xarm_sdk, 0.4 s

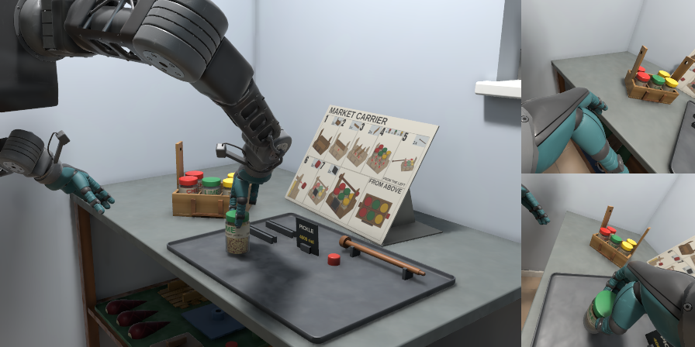R 312 -382 89, -12 13 -98, 71 70 1, 44, tips 15 16 124, 24 75 125, 6 76 126, -10 41 63. L 193 -81 84, 40 -56 -72, -71 -69 15, 96, tips 15 12 123, 21 -106 124, 4 -106 125, -13 -107 122. Base. Camera -543 -1120 474, 76 60 -25, 62 -78 0
right.set_servo_cartesian([311.9, -381.9, 88.9, 179.7, -10.1, 134.8])
right.set_gripper_position(392)
right.move_thumb(15.1, 16.4, 124.4)
right.move_index(23.7, 75.0, 125.4)
right.move_middle(6.4, 76.3, 125.6)
right.move_ring(-9.9, 40.7, 62.7)
left.set_servo_cartesian([192.6, -81.2, 84.2, 168.5, -42.4, -37.8])
left.set_gripper_position(850)
left.move_thumb(15.0, 12.0, 123.1)
left.move_index(21.1, -105.7, 124.2)
left.move_middle(4.0, -106.2, 125.3)
left.move_ring(-12.6, -106.9, 121.5)
base.move(0.0, 0.0, 0.0)

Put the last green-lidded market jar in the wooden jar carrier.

right.set_servo_cartesian([338.5, -353.8, 159.0, 179.7, -10.6, 129.7])
right.set_gripper_position(257)
right.move_thumb(16.3, 37.9, 120.6)
right.move_index(22.8, 64.3, 123.6)
right.move_middle(5.4, 64.3, 122.6)
right.move_ring(-9.9, 40.8, 58.6)
left.set_servo_cartesian([192.6, -81.2, 84.3, 168.5, -42.4, -37.8])
base.move(0.1, 0.0, 0.0)
